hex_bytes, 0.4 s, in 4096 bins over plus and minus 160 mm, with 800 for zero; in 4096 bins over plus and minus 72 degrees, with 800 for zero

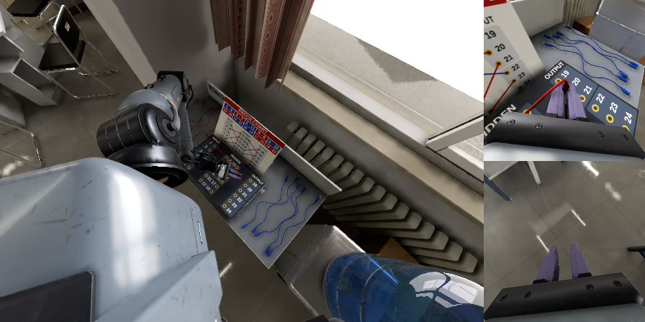R -430 925 -144, -51 86 -9, -29 -7 96, 24. L -18 829 235, 80 56 -21, -26 1 -97, 10. Base. Head 74 69. Camera 1745, 0 93 36, 100 0 0

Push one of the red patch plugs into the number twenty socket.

800800800800800800BF37CF8D99E4800800800FFB800800800800800
